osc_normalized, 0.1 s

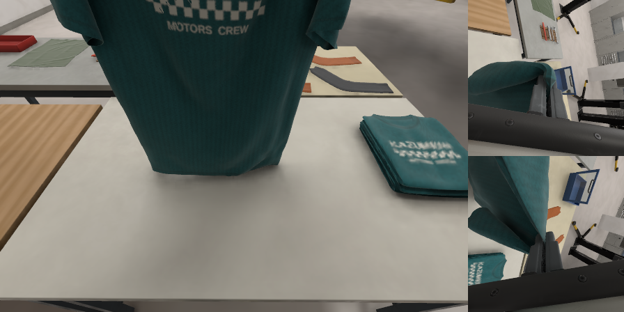R 534 -128 1423, 64 20 -74, 61 46 65, 2. L 519 218 1420, 74 42 -52, 66 -38 64, 3. Base. Head 0 48. Camera 119 0 1354, 67 0 -74, 0 -100 0

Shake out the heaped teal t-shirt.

[0.000, 0.000, 0.000, 0.000, 0.000, 0.000, 0.98, 0.000, 0.000, 0.000, 0.000, 0.000, 0.000, 1.00, 0.000, 0.000, 0.000, 0.000, 0.000]
